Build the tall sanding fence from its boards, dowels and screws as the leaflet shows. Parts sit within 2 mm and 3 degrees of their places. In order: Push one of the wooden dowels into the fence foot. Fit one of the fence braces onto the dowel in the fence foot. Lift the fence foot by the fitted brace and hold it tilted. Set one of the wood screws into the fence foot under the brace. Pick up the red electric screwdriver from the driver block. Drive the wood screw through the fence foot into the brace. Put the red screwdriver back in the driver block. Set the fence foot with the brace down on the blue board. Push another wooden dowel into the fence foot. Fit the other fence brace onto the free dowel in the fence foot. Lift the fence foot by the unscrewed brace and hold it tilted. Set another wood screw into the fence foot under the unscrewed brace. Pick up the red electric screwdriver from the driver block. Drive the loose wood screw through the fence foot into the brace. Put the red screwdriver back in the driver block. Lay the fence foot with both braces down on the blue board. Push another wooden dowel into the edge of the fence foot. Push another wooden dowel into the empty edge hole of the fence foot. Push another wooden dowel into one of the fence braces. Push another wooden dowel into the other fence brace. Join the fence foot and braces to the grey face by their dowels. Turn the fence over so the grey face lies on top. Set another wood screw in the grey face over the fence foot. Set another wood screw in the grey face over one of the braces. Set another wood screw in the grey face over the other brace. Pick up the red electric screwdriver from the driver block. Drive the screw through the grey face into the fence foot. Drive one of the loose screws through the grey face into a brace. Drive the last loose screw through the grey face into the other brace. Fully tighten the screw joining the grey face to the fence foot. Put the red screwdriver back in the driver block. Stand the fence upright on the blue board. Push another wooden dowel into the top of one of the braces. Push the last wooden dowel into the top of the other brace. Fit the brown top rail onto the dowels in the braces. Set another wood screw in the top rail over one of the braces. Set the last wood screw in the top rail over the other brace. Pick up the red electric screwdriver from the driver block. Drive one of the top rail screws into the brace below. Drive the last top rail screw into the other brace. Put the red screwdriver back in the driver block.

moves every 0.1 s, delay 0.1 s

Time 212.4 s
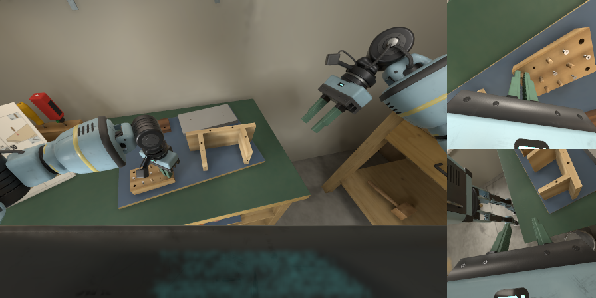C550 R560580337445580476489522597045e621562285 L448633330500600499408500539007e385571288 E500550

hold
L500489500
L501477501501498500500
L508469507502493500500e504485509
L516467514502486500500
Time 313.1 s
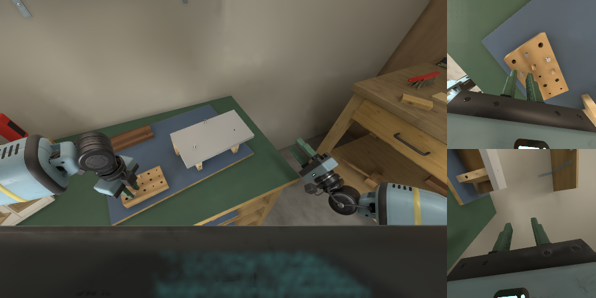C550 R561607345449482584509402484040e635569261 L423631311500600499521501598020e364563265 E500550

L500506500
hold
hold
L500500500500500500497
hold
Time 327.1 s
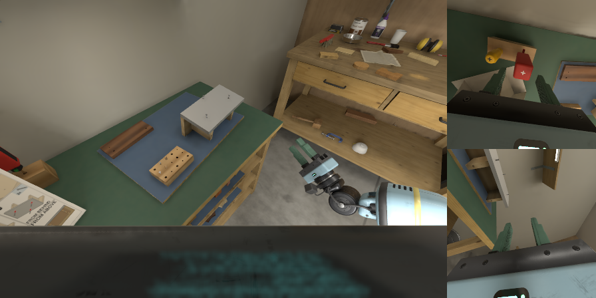C550 R561607345449482584509402484040e635569261 L322584327501600500569499573063e361544263 E500550

hold
hold
hold
L502509500499500501500
L504518501
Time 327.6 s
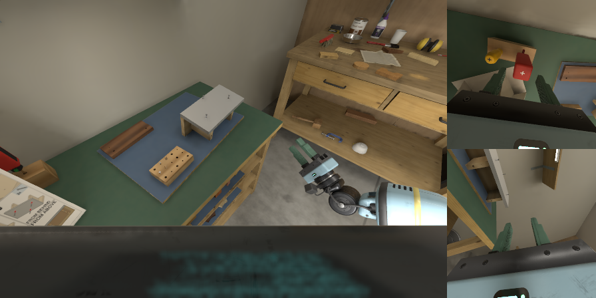C550 R561607345449482584509402484040e635569261 L322584327500600500569500573063e361544263 E500550

L503525501e498505495
L501528500500501500500
L500530500
L500530500
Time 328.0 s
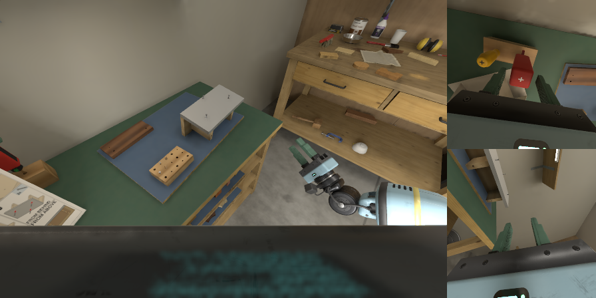C550 R561607345449482584509402484040e635569261 L323594328499600499569501572063e360547261 E500550

L499528500
L499526500
L500520500
L500513500
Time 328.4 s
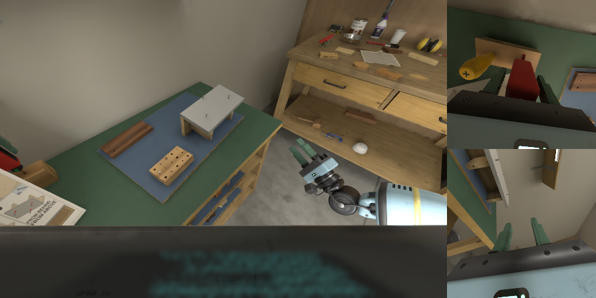C550 R561607345449482584509402484040e635569261 L322607328499600499569502572063e360551261 E500550

L500506500
hold
L500501500500500500460
L500502500500500500460
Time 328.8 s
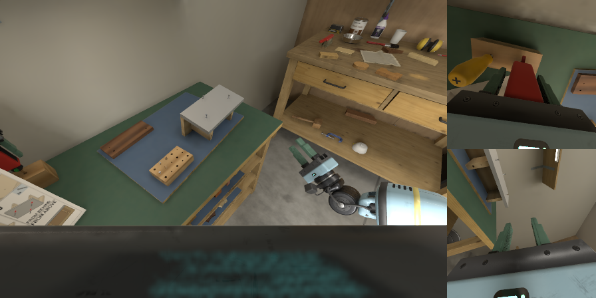C550 R561607345449482584509402484040e635569261 L322610328499600499569501572063e360552261 E500550

L500502500500500500460
L500502500500500500460
L501502500500500500490
L501502500500500500490
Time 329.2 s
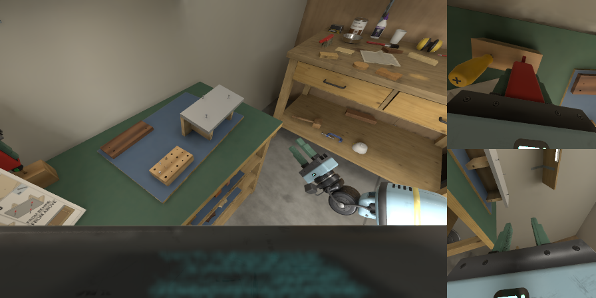C550 R561607345449482584509402484040e635569261 L322610328498600500569501572042e360552261 E500550

L501502500499500500490
hold
hold
L500502500500500499500
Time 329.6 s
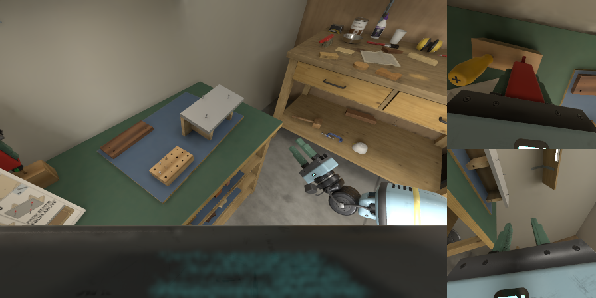C550 R561607345449482584509402484040e635569261 L322610328498600499569502572042e360552261 E500550

hold
hold
hold
hold
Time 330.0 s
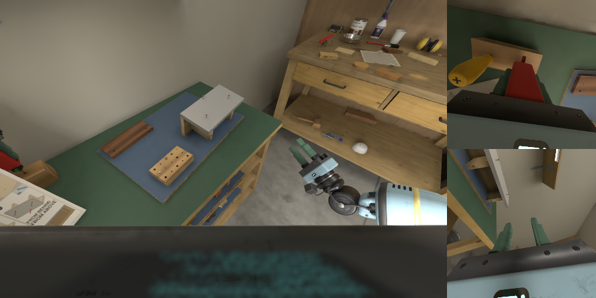C550 R561607345449482584509402484040e635569261 L322610328498600500569501572042e360552261 E500550

hold
L501488500
L501474500
L500465500
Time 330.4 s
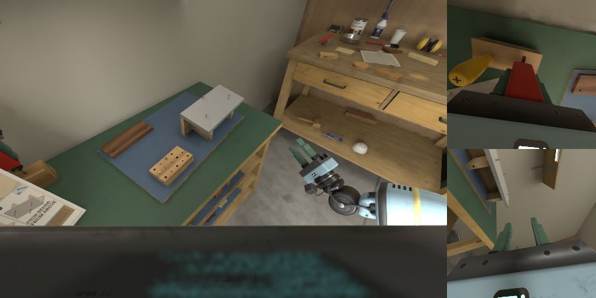C550 R561607345449482584509402484040e635569261 L323608327498600499569502572042e360551261 E500550

L501465500
L503462501
L507463504
L522475512
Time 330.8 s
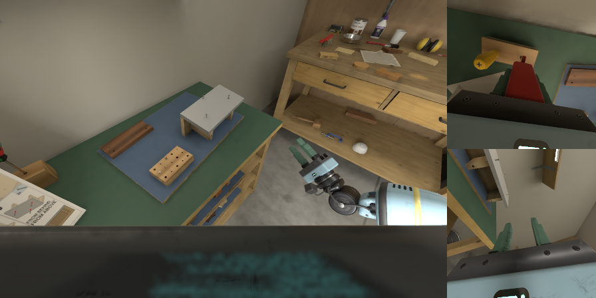C550 R561607345449481584509402484040e635569261 L323593328499600500569501572042e360547261 E500550

L537490519e502497505
L544498522e503499507
L545499522500500500500
L545498522
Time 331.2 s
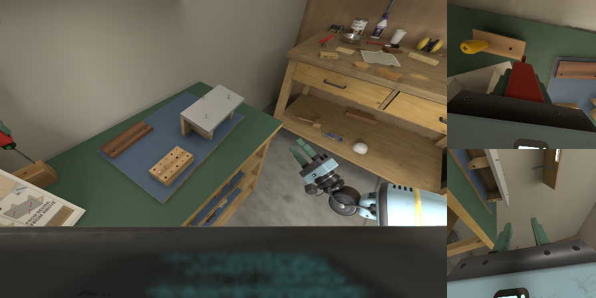C550 R561607344449482584509402484040e635569261 L336587334499600499569502572042e361545263 E500550

L542500520
L526500513
hold
hold
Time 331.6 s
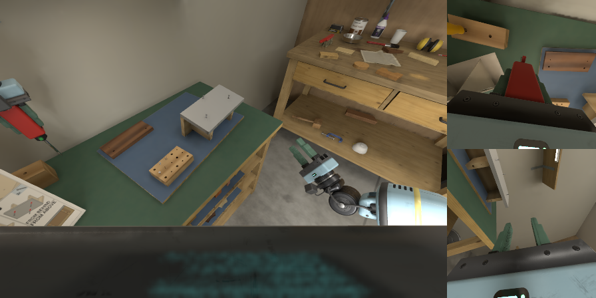C550 R561607345449482584509402484040e635569261 L352587343498600499569502572042e364546269 E500550

hold
hold
B502497502
B505493505
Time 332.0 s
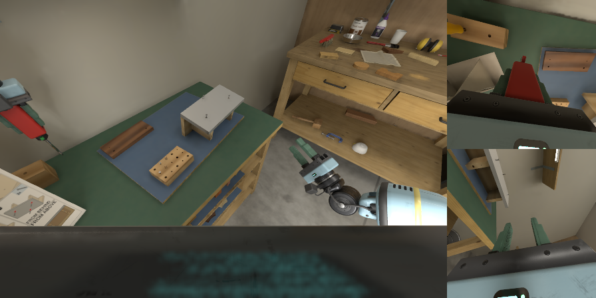C550 R561607345449482584509402484040e635569261 L352587343499600499569501572042e364546269 E500550

B508489510
B511485513
B514481517
B517477520
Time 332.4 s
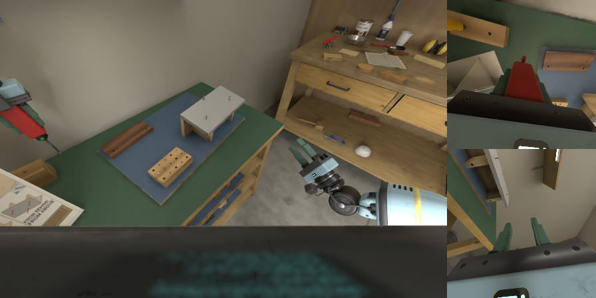C550 R561607345449482584509402484040e636569261 L352587343499600499569501572042e364546269 E500550

B520474523
B522471526
B524468528
B526466530
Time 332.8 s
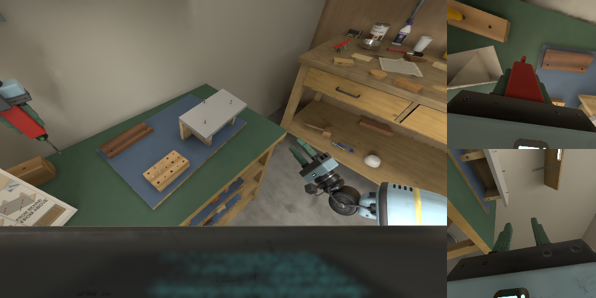C550 R561607345449482584509402484040e635569261 L352587343499600499569501572042e364546269 E500550

B527465532
B528464533
B528463533
B528463533
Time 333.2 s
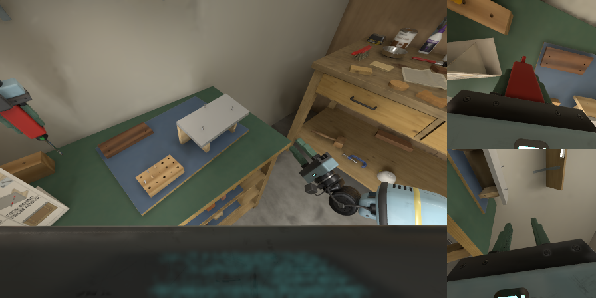C550 R561607345449482584509402484040e635569261 L352587343499600499569501572042e364546269 E500550

B528464532
B527465532
B526466531
B524468529
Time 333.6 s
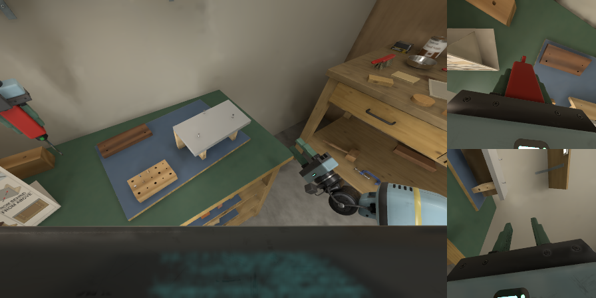C550 R561607345449482584509402484040e635569261 L352587343499600499569502572042e364546269 E500550

B522470526
B520473523
B518476520
B515480517
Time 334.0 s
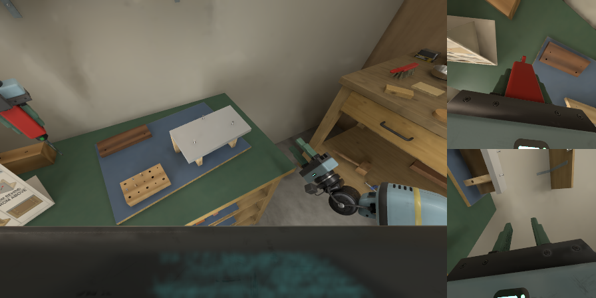C550 R561607345449482584509402484040e635569261 L352587343499600499569502572042e364546269 E500550

B512485514
B508489511
B505493507
hold
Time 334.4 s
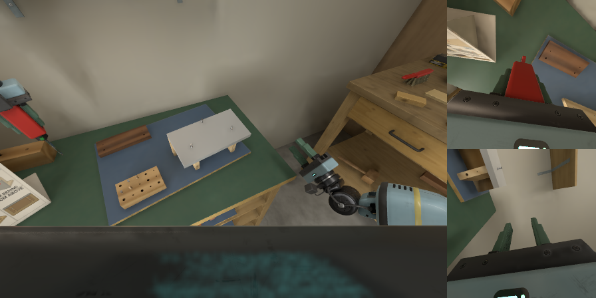C550 R561607345449482584509402484040e635569261 L352587343499600499569502572042e364546269 E500550

hold
hold
hold
hold
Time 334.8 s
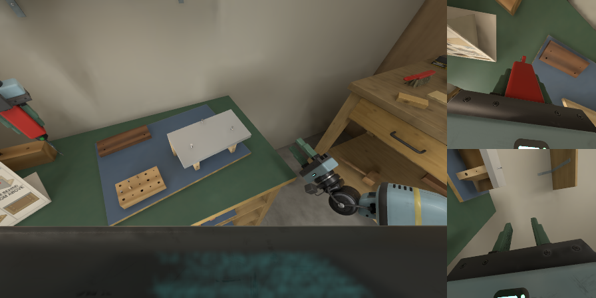C550 R561607345449482584509402484040e635569261 L352587343499600499569502572042e364546269 E500550

hold
L523496502500507500500
L545494505501513500500
L555492506501516501500
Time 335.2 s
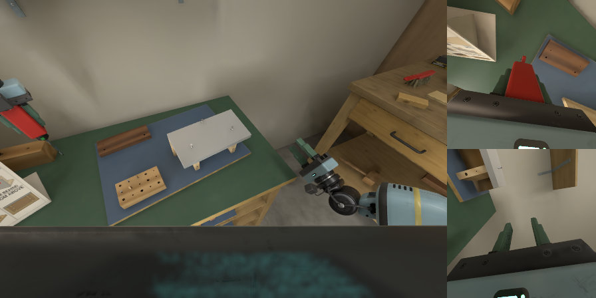C550 R561607345449482584509402484040e636569261 L356587343499600499572501570042e364546269 E500550

L555492506501516501500
L554493506501515500500
L554493506500515500500e510498515
L553492506500516501500e512496518
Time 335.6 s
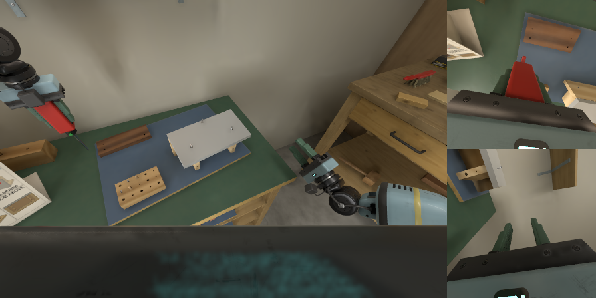C550 R561607345449482584509402484040e635569261 L379584346497600501586501551042e366547273 E500550

L554491507501517501500
L554491507501519501500
L553490508501520501500
L552490508501521502500e522491524
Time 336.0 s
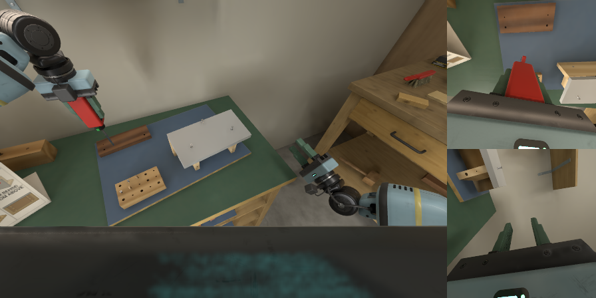C550 R561607345449482584509402484040e635569261 L402581349496600503596503527042e373546281 E500550

L552490509500522502500e524485523
L553489509500522502500e527486524
L553490509501522502500e529486523
L552490509501523502500e531484522
